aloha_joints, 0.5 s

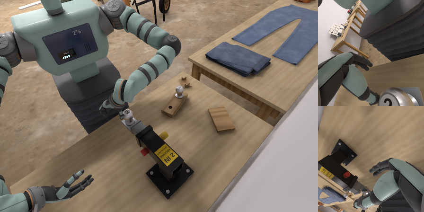R joints 64 44 -51 47 -89 106 -120, 564 -173 230, -14 99 0, -8 -1 -100, 70, tips 13 -2 104, 18 80 106, 3 81 105. L joints 71 37 -70 99 -95 86 86, 344 9 170, 1 1 -100, 74 67 1, 65, tips 1 -2 103, 18 -80 106, 3 -80 105. Torso joints 351. Base. Camera 844 -59 765, -55 33 -77, 56 83 -4
[1.242, 0.648, -1.228, 1.736, -1.655, 1.505, 1.499, 0.81, 0.001, -0.002, 0.103, 0.018, -0.080, 0.106, 0.003, -0.080, 0.105, 1.118, 0.760, -0.882, 0.823, -1.559, 1.856, -2.094, 0.87, 0.013, -0.002, 0.104, 0.018, 0.080, 0.106, 0.003, 0.081, 0.105, 0.351, 0.000, 0.000, 0.000]

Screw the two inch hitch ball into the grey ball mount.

[1.217, 0.736, -1.225, 1.756, -1.628, 1.523, 1.428, 0.83, 0.020, 0.001, 0.104, 0.018, -0.080, 0.106, 0.003, -0.080, 0.105, 1.136, 0.739, -0.895, 0.775, -1.564, 1.873, -2.119, 0.87, 0.013, -0.002, 0.104, 0.018, 0.081, 0.105, 0.003, 0.081, 0.105, 0.350, 0.000, 0.000, 0.000]
